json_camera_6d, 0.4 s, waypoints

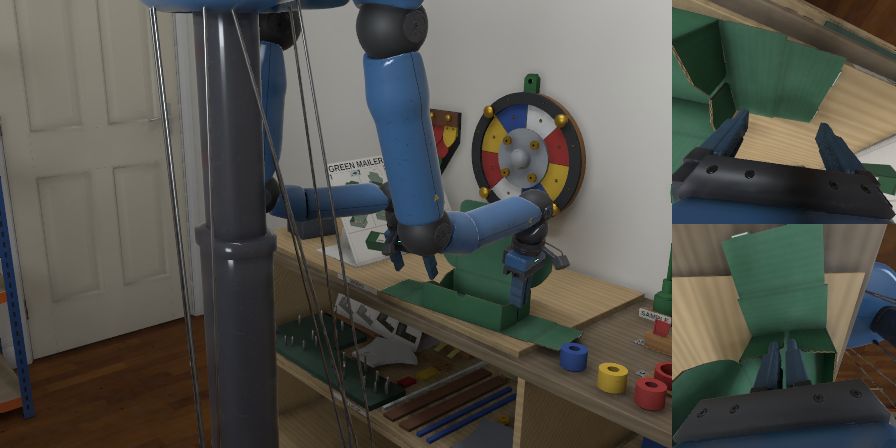R 405 166 1555, -3 90 43, -67 30 -68, 11. L 201 113 1770, 30 80 53, -74 -16 66, 94. Base. Camera 685, 0 -96 -29
{"right": {"position": [0.405, 0.166, 1.555], "rotation": [0.739, 0.313, -0.597, -0.673, 0.301, -0.675], "gripper": 0.011}, "left": {"position": [0.201, 0.113, 1.770], "rotation": [-0.606, 0.586, -0.538, -0.736, -0.157, 0.658], "gripper": 0.094}, "base": [0.000, 0.000, 0.000]}

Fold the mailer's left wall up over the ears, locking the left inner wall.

{"right": {"position": [0.403, 0.177, 1.557], "rotation": [0.738, 0.315, -0.597, -0.674, 0.292, -0.679], "gripper": 0.013}, "left": {"position": [0.153, 0.111, 1.821], "rotation": [-0.670, 0.322, -0.669, -0.738, -0.197, 0.645], "gripper": 0.052}, "base": [0.000, 0.000, 0.000]}
